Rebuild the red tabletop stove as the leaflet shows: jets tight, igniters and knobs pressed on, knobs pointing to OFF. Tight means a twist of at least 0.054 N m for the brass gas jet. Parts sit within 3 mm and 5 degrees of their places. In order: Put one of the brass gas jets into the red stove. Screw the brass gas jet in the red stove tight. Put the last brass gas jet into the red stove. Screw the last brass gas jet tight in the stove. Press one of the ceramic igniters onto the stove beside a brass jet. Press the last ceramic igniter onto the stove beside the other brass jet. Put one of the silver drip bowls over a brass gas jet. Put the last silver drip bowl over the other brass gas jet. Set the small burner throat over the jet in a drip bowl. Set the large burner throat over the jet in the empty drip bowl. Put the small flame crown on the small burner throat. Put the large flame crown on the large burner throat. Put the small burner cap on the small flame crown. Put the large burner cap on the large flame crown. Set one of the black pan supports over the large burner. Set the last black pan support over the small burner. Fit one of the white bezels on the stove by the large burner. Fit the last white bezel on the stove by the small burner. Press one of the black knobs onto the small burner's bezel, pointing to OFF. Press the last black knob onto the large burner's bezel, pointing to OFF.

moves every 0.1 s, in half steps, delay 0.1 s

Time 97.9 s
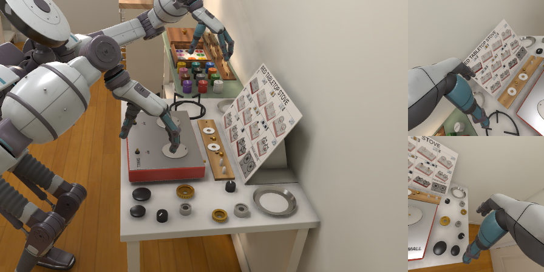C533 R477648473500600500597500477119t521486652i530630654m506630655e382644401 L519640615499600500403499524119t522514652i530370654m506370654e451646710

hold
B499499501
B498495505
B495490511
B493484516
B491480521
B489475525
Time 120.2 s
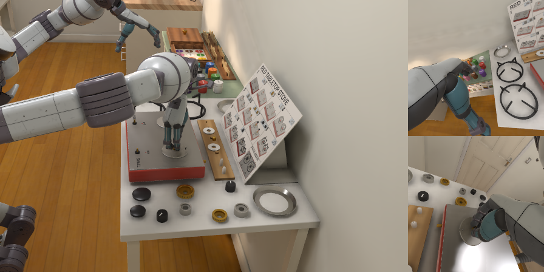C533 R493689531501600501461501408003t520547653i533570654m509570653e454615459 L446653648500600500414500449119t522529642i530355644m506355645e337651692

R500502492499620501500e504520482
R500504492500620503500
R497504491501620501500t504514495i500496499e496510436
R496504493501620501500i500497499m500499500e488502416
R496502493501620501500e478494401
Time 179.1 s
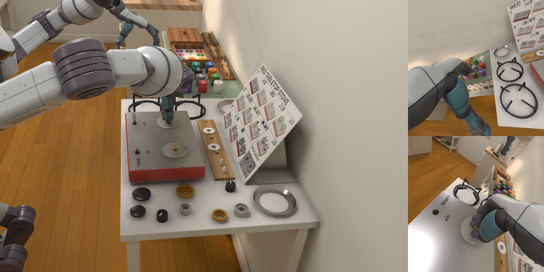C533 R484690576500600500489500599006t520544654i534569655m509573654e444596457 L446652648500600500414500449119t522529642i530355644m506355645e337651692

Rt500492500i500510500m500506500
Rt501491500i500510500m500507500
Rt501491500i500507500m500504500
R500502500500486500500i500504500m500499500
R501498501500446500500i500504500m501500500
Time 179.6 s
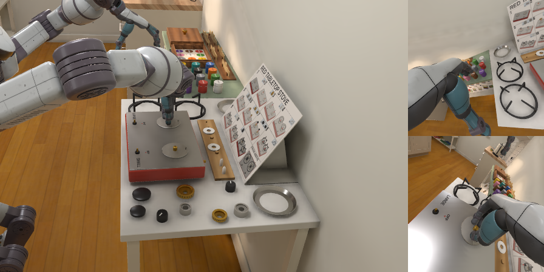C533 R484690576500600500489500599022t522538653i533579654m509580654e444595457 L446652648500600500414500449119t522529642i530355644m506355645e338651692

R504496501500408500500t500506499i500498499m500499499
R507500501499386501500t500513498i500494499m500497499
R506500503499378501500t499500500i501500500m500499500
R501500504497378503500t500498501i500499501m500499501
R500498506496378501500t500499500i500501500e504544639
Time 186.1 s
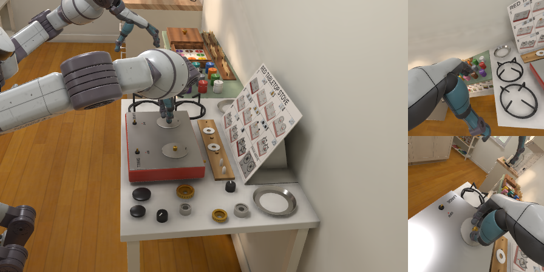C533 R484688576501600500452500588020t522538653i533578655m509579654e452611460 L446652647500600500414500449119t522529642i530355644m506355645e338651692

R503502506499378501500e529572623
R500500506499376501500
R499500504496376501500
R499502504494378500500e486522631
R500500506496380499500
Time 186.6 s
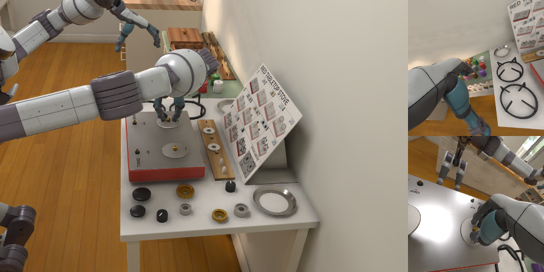C533 R485689576500600502400500507019t522538653i533578655m509578654e456624484 L446652648500600500414500449119t522529642i530355644m506355645e338651692

R499500504496384499500e475488589
R497500503494386497500e467458569
R497498503494386497500e468450545
R497496503497382497500
R497500500497380497500e496472482
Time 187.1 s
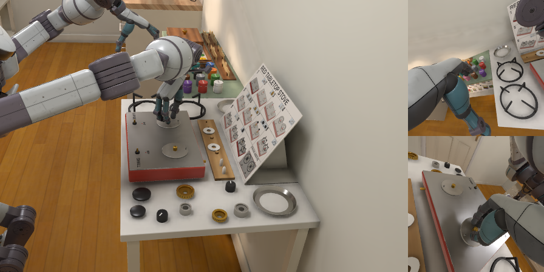C533 R484689577499600501455501411019t522538653i533578655m509578654e449617504 L446652648500600500414500449119t522529642i530355644m506355645e338651692

R497500500497378497500
R499500501500376497500
R496498501501376499500
R496498499501376499500
R496498499501378499500e512488390
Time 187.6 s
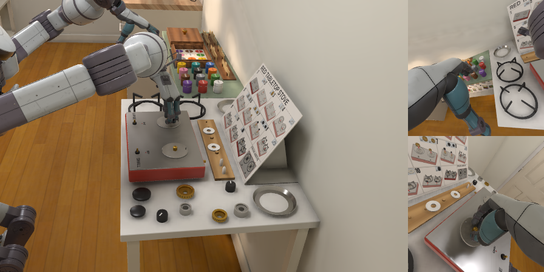C533 R484689577499600500561501420019t522538653i533578655m509578654e450609487 L446652648500600500414500449119t522529642i530355644m506355645e338651692

R496500499501378499500e524526373
R497500497501378499500
R499502496503382500500
R500500497504388501500t500501500i500498500m500498500
R497500497504400501500t500504500i500495500m500496500
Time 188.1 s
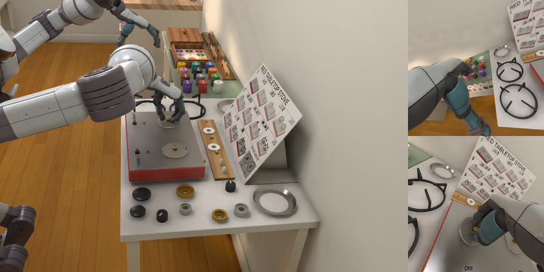C533 R483690577500600498599501517019t522538653i533578655m509578654e454616455 L446652647500600500414500449119t522529642i530355644m506355645e338651692

R500500497504410501500m500496500e498534415
R501500499504426501500t500504500i500495500m500495500e496524439
Rt500504500i500495500m500500501
R500500500503494500500i500499500m500501500
R499502501503508500500t500504500i500501500
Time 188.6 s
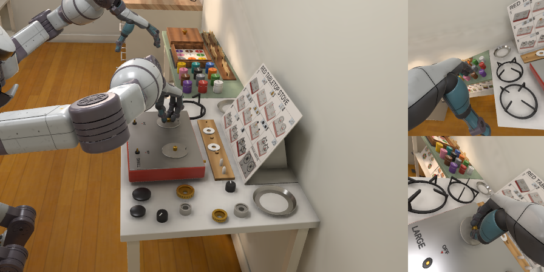C533 R484689576500600499572500569008t522544653i534572655m509573655e453621444 L446652647500600500414500449119t522529642i530355644m506355645e338651692

R499502501503522500500t500499500i500499499m500499499e503502511
R500500500500554500500t500504499i500495499m500496499e514524534
R500500503500584500500t501507497i499494498m500495498
R501502504500602500500t501511497i499493498m499494498
R501500504499612499500t501511496i498493498m499495498
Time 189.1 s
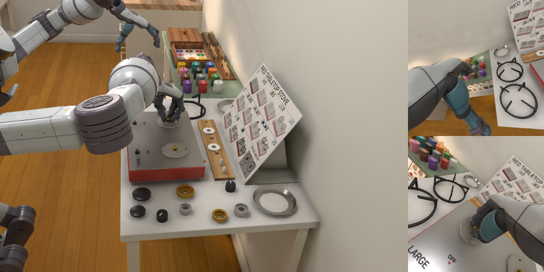C533 R483690576499600501592501539005t521546653i534570655m509572654e455623450 L446652647500600500414500449119t522529642i530355644m506355645e337651692

R500500503496618499500t502514496m499495498e495464631
R503500503496620499500t502514495i498493498e487466638
R504500501494622500500t502514495m500495498e485480630
R503500500494622500500i499492497e475474626
R504500499494624500500e473484613
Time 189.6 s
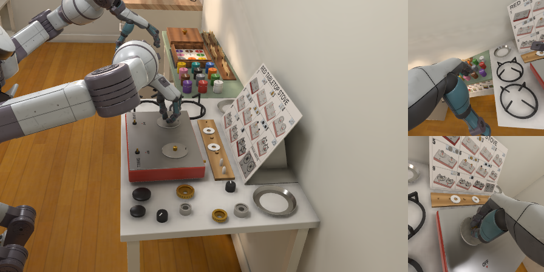C533 R483690577499600502571502430003t521546652i533569655m508570653e453615487 L446652648500600500414500449119t522529642i530355644m506355645e338651692

R504500499496624499500e484512595
R503500497497622500500e487516575
R504500496499622501500e485506562
R504500496499622501500e491510540
R501500496499620501500i498495498
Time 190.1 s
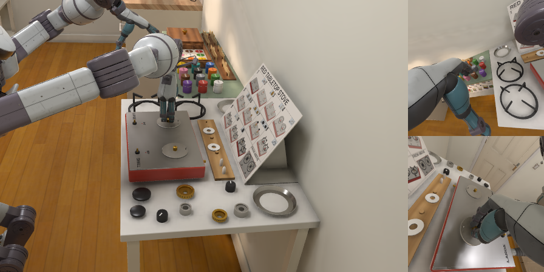C533 R484690578501600501467501406002t521546652i534567654m509570653e449617504 L446653648500600500414500449119t522529642i530355644m506355645e338651692

R503502494499618501500
R501502493500620503500
R500502494501622501500
R500502494501622501500e519494400
R499502493501624501500
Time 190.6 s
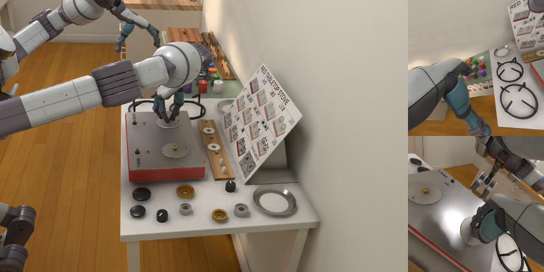C533 R485690577501600499403501475002t520546652i533568654m508570653e453622496 L446653648500600500414500449119t522529642i530355644m506355645e337651692

R497502494504624501500
R497502494504622501500e490446367
R497502494504622501500
R496500496503620500500
R494500497504614499500
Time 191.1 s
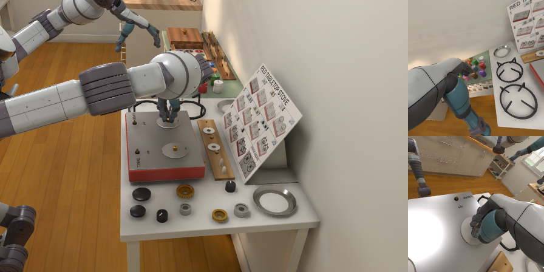C533 R484690576500600498445502583002t520547652i533568654m508571653e450605461 L446652647500600500414500449119t522529642i530355644m506355645e337651692

R496500499504596499500
R497500497504554499500
R500500497503518500500t506513496m500492497
R501502499
hold
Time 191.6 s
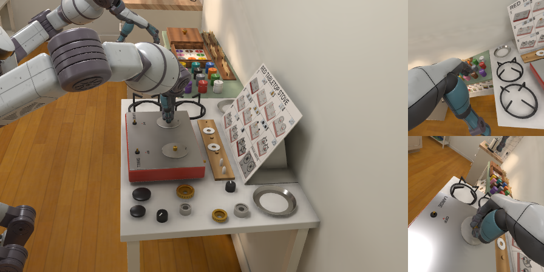C533 R484689576500600500497500600001t519548652i533567654m509573654e442591458 L446652648500600500414500449119t522529642i530355644m506355645e337651692

R500502500501502499500t503508498i499497499m499494498
R500502500500504500500t501502500i500499500m500498500
R500502500500506500500t500499500i500501500m500501500
R500502500500506500500e497498497
R500502500500508500500t500499500i500501500e500502494
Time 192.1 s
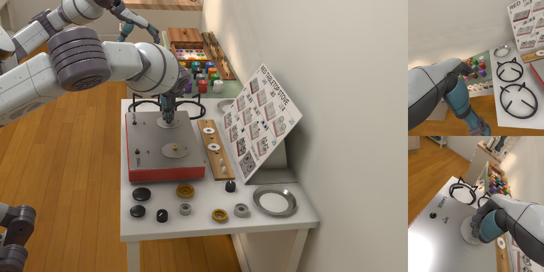C533 R484689576500600500500500600004t519546652i534567654m509574655e441590458 L446652648500600500414500449119t522529642i530355644m506355645e338651692

R500502500500508500500i500502500m500501500e500502494
R501500501500498500500t500496500i500505500m500504500e510518487
R501500501500470500500t501495500i500506500m500505500e536562476
R503502500500444500500t501497499m500504499
R507502499500432500500t501498500i500504500m500500499
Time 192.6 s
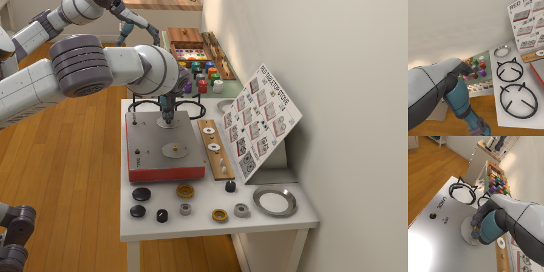C533 R483689576500600500489500599013t519542652i533573654m509579655e447601454 L446652648500600500414500449119t522529642i530355644m506355645e337651692

R504500501500414500500t501498501i500503501m500498500
R501500504499394501500i500503501
R501502504497382503500t501498501
R501502504497378503500e519560630
R501500504497380503500
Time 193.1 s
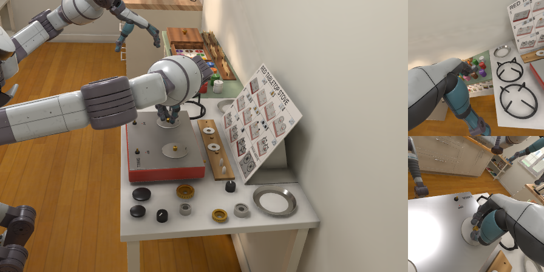C533 R485690576501600501415500553018t520539653i533577655m509578655e457623473 L446652648500600500414500449119t522529642i530355644m506355645e338651692

R500500506497388500500e490516630
R499500504496390499500t501503500i500497500m500497500e480498620
R497498506496384499500t500504500i500495500m500495500
R497498506496404499500t500504500i500495500m500495500
Rt500504500i500495500m500495500
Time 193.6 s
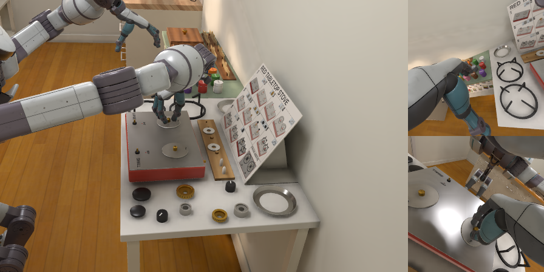C533 R485689577500600502407501462013t522541653i534575655m509575655e454625496 L446652648500600500414500449119t522529642i530355644m506355645e338651692

R500500500496494499500t500499500i500495500m500495500
R501500499497508500500i500494500m500495500
R501500499499530499500i500494500m500500499
R501502499499570499500t501507499i499498499m500497498e509496455
R500502497500600500500t501513496i499496497m499494496
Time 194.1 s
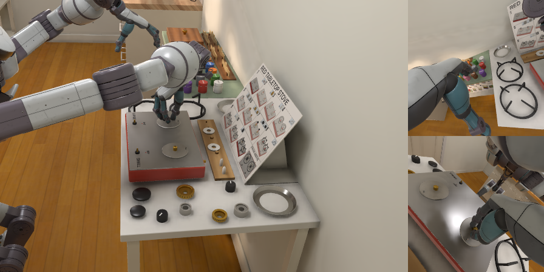C533 R484690577501600500409500459007t521541653i534566655m509571655e454625496 L446652648500600500414500449119t522529642i530355644m506355645e337651692

R501500496503612500500t502519494i498494496m499491496
R500502497503614500500t502516495m499490496e510478381
R500500497503614500500i499496498
R499500499504614501500t505515495m500490496e490454375
R499502499506616500500i499497499
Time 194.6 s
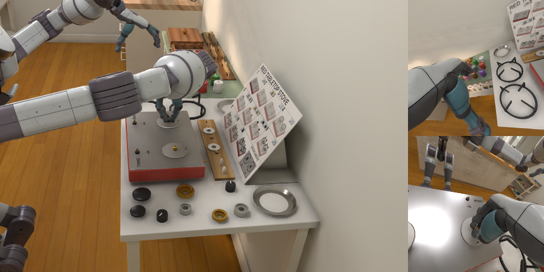C533 R484690576501600498411502546002t519546652i533564653m509572655e456620474 L446652647500600500414500449119t522529642i530355644m506355645e337651692

R499502499504614499500m499488495
R499502499503608500500e447396440
R499502499503592500500i500500501m498486493
R500504500504554499500
hold
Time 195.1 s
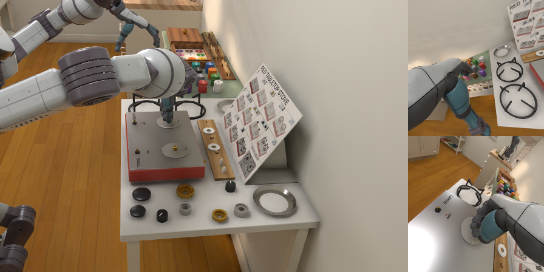C533 R484689576500600499493501600000t520548651i532561652m508572655e443594456 L446652648500600500414500449119t522529642i530355644m506355645e337651692

hold
hold
Rt503508498i500501500m500491496
Rt501502500i499500500m500498500
R500504500t500499500i500501500m500501500e504510493
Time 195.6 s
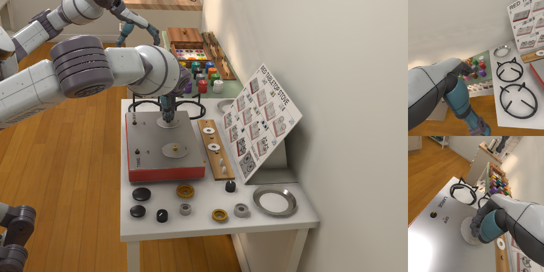C533 R484689576500600500496500600000t520548652i532561652m508571654e443594456 L446652647500600500414500449119t522529642i530355644m506355645e338651692

hold
R503506500t501499499i500502500m500501499
hold
Rt501496500i500505501m500504500
Rt501490501i501513501m500507500
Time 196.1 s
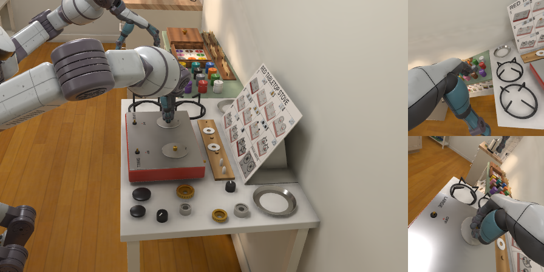C533 R484689576500600500496500600001t520546651i532561652m508574654e444595455 L446652648500600500414500449119t522529642i530355644m506355645e338651692

Rt501492502i502520503m501508500
Ri502522503m501503500
Ri501514502m501499500
R500498500i500502501
R500494500i500496500e504510490
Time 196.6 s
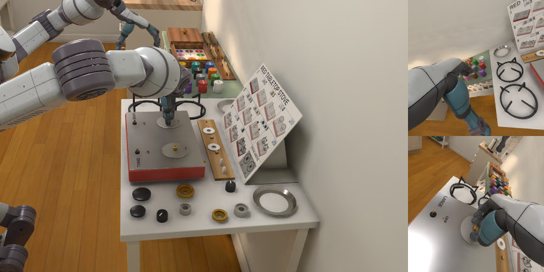C533 R484690576500600500496500600024t521537653i534583654m509581655e444595455 L446652648500600500414500449119t522529642i530355644m506355645e338651692

R500482500i500495500e506514483
R500468500e506514480
R500452500e502508479
R500448500e500506480
R500456500
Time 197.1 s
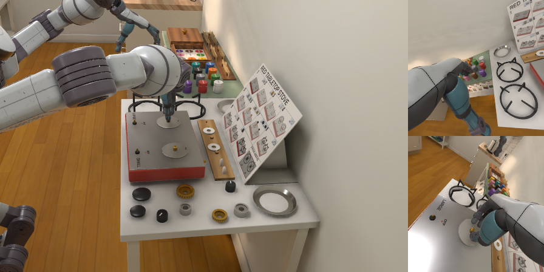C533 R484682576500600500497500600022t521537653i534579655m509579654e445598450 L446652648500600500414500449119t522529642i530355644m506355645e338651692

R499470501
hold
hold
hold
R501500499
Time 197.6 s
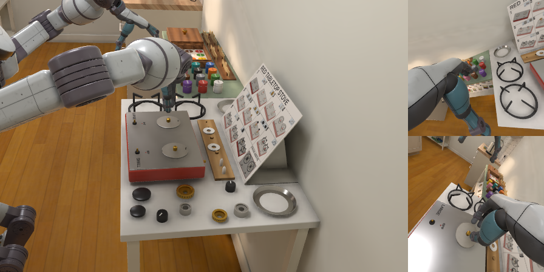C533 R484676576500600500496500600022t521537653i534579655m509579654e444597450 L446652648500600500414500449119t522529642i530355644m506355645e338651692

hold
hold
hold
R500498500
hold
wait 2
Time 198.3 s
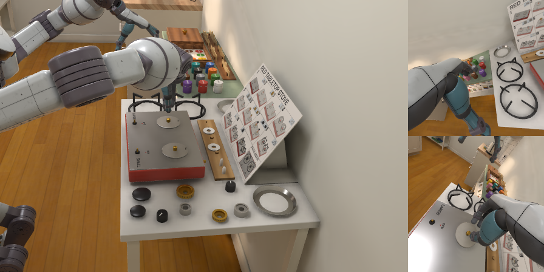C533 R484676576500600500496500600022t521537653i534579655m509579654e444597450 L446652648500600500414500449119t522529642i530355644m506355645e338651692

Rt500499500i500501500
Rt500492502i499510503m499494496
Rt499476503i497526503m498479478
Rt500463501i494539500m499476458
Rt501462498i491537496m501486452
Rt501472496i491524495m501496464
hold
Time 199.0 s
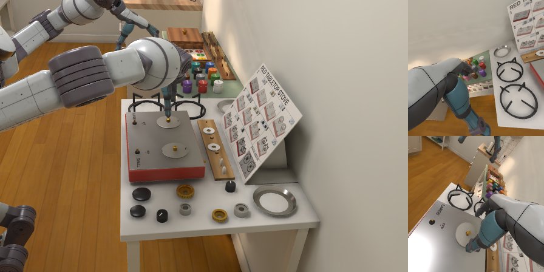C533 R484676576500600500496500600073t521496654i526624655m508555605e444597450 L446652648500600500414500449119t522529642i530355644m506355645e338651692

Rm500499493
Rt500498499
R501496499500498500500t500502501i499498501
R506482494500486500500t500506501i499495501
R513472487500470500500t500509501i500492501
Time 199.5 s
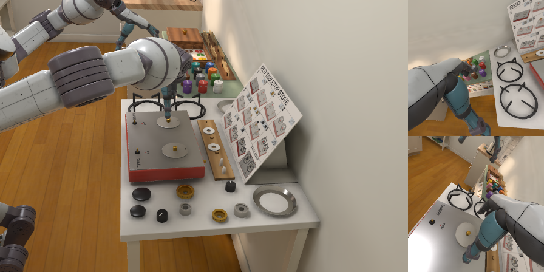C533 R484676576500600500496500600083t521487652i522629653m508554593e444597450 L446652648500600500414500449119t522529642i530355644m506355645e338651692

R523474480499446501500t500510501i500490501
R531480475499426501500t500510500i500490500
R536490473499416501500t500510500i500490500
R534494472499414501500t500511500i500490500
R530498473497414503500t500511500i500490500
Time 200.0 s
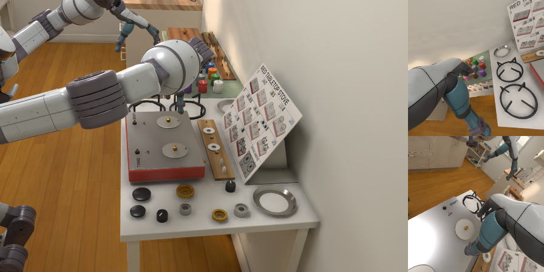C533 R491670570501600501440500580058t522504653i522612654m508554593e454616457 L446652647500600500414500449119t522529642i530355644m506355645e338651692

R531500472496414501500t500511500i500489500
R533502473496414501500t500510500i500489500
R531504475496418501500t500510500i500489500e500518600
R523504480494436500500t500509500i501489500
R514502486496452499500t500509500i501489500
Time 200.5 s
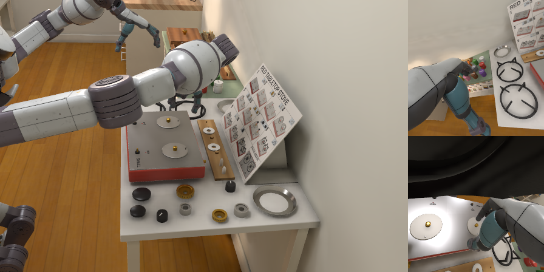C533 R498670563499600502403499523036t522519653i522596654m508554593e457623476 L446652648500600500414500449119t522529642i530355644m506355645e338651692

R513502487496460499500t500509500i501489500e491492548
R513504487496460499500t500510500i500496500e478454558
R514504489496460499500t500508500i500496500e463428565
R514502489496462499500t500504500i500497500e454422576
R514502486499462499500t500501499i500498500e453430577
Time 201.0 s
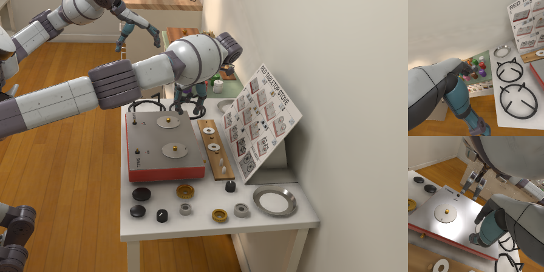C533 R503671559499600501402499480015t522534654i523584655m508554593e450612494 L446652648500600500414500449119t522529642i530355644m506355645e338651692

R516500485499462499500t500509498i501490498m500500497e451442576
R519502482499456499500t500501500i500499500m500501500e457460567
R526504478497438497500t500505499i501495499m500500499e468474548
R531508472497422497500t499496501i499504501m500500501e489486511
R533510471499414499500t500497501m500500501e509494469
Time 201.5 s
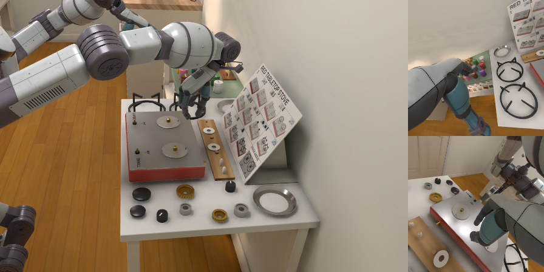C533 R508672554499600501421500438007t522538652i524578654m508554592e442603507 L446652648500600500414500449119t522529642i530355644m506355645e338651692

R533512471499412499500e520498441
R533512471499412499500t500499500e525502422
R533514473500412497500e521498418
R533514473500412497500e516496408
R533514473500414497500e509490407
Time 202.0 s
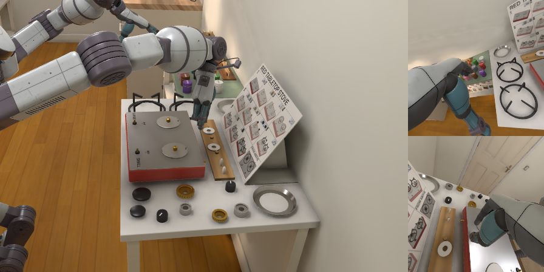C533 R516675547498600500481500402012t521535653i523581655m508554593e447604492 L446652647500600500414500449119t522529642i530355644m506355645e338651692

R533514471503414497500e512498395
R531516472503412497500e510502390
R533518471501412499500e505506388
R531520472501412499500e508526380
R531524472503414497500e504532376
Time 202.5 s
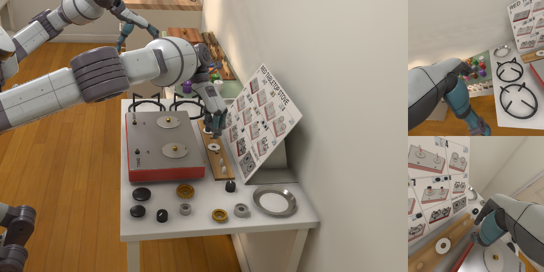C533 R524680539499600499557500418012t521535653i523581655m508554593e449604466 L446652647500600500414500449119t522529642i530355644m506355645e337651692

R531526472504414499500
R530528473504418499500
R524528476504428499500
R517530483504448499500
R511524492504468499500
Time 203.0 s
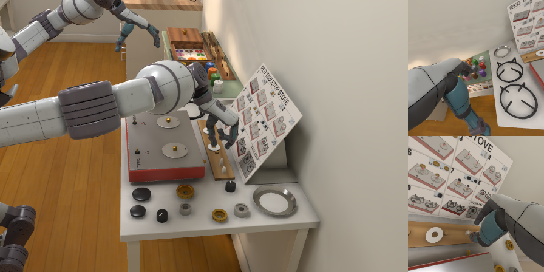C533 R533687531499600499599501483012t521535653i523581655m508554593e449614436 L446652647500600500414500449119t522529642i530355644m506355645e338651692

R506514497
R500504500501496499500
R499500501
hold
hold
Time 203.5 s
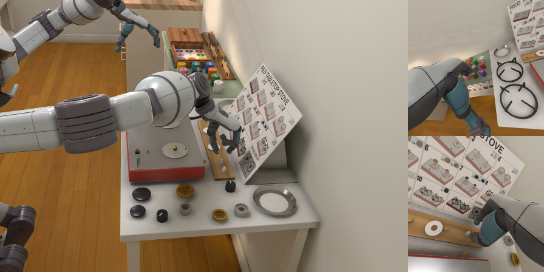C533 R534690530500600500600500493012t521535653i523581655m508554593e449616434 L446652648500600500414500449119t522529642i530355644m506355645e338651692

hold
hold
R500514500
R500530500
R500542500
R500542500e504514499
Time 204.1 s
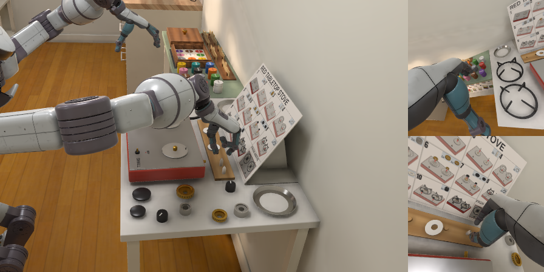C533 R534693530500600500600500492012t521535653i523581655m508554593e450618434 L446652648500600500414500449119t522529642i530355644m506355645e338651692

R500540500e504512501
R499534501e504512501
R499528501e504512501
R500520500e503508500
Re500504497
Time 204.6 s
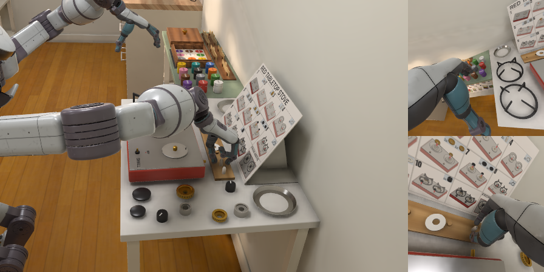C533 R534703531500600500600500492012t521535653i523581655m508554593e451621434 L446652648500600500414500449119t522529642i530355644m506355645e338651692

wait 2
R500504500
Rt500501500i500499500
R500500500t500502500i500498500
R500496500t501507499i501494499m500500497
R500496500t501511497i502489497m500499496
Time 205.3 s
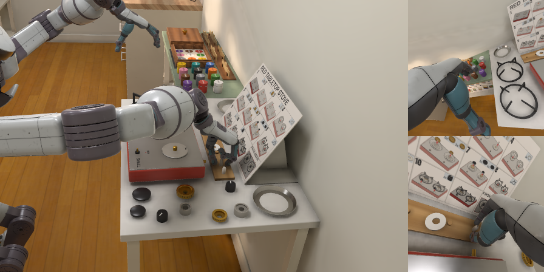C533 R534703530500600500600500492011t521536653i523580655m508554593e451622434 L446652648500600500414500449119t522529642i530355644m506355645e338651692

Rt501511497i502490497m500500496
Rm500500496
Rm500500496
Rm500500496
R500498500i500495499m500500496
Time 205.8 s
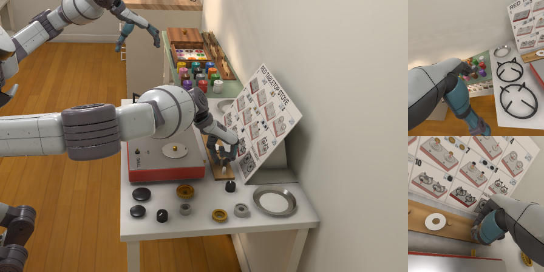C533 R534703530500600500600500492000t522544651i525573653m508554586e451621434 L446652648500600500414500449119t522529642i530355644m506355645e338651692

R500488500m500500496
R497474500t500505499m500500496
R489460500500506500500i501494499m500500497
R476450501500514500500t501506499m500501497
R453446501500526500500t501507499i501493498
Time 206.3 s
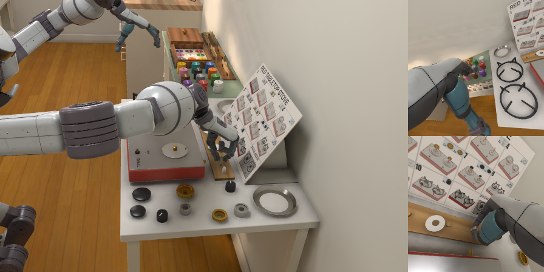C533 R532697530500600500599500489000t522544652i524572654m509554580e450617434 L446652648500600500414500449119t522529642i530355644m506355645e338651692

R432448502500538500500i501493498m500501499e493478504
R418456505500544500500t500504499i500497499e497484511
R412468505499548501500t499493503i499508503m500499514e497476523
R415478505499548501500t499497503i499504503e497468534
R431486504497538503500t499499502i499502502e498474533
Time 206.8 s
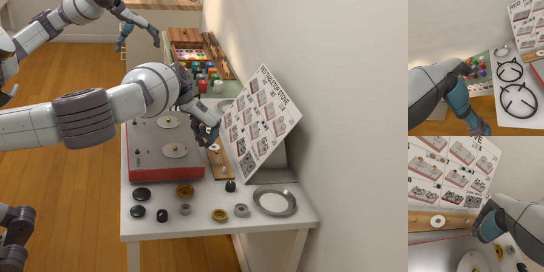C533 R513685531501600501589500454000t522547652i524571654m509554586e448611437 L446652647500600500414500449119t522529642i530355644m506355645e338651692

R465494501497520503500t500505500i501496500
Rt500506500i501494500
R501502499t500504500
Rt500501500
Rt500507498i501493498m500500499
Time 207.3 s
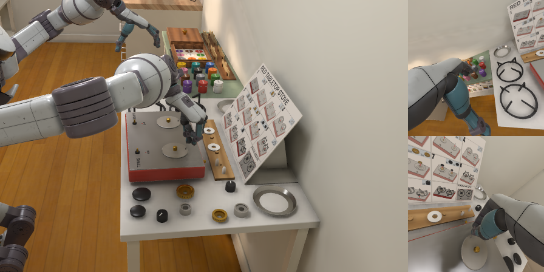C533 R506684531500600500582500443000t521550654i525568656m509554593e448609439 L446652647500600500414500449119t522529642i530355644m506355645e338651692

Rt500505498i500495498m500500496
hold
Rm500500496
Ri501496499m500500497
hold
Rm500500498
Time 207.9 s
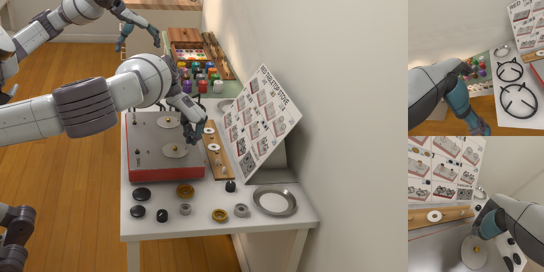C533 R506684531500600500582500443000t521551653i525567655m509554587e448609439 L446652648500600500414500449119t522529642i530355644m506355645e338651692

hold
R507494499500510500500t500501499i500499499m500500501
R518488499500522500500t500493500i499507500m500500504
R534490500500542500500t500486500i498515501m500500506
R548500500500562500500t500485500i498513500m500500506
R561512499499574499500m500500503
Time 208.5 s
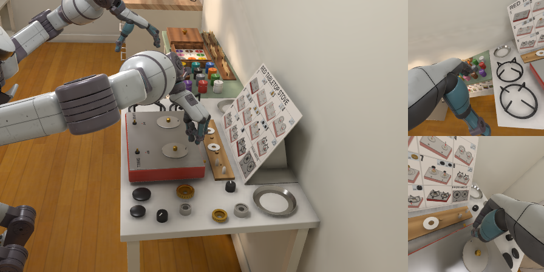C533 R511682531500600501568501426004t521541653i524577656m509554591e450610448 L446652647500600500414500449119t522529642i530355644m506355645e338651692

R565522498497580500500e526532601
R562526498497578500500t500499500e520530603
R557526498499572499500e513524602
R544524499499556499500e509526581
R528520500499538499500
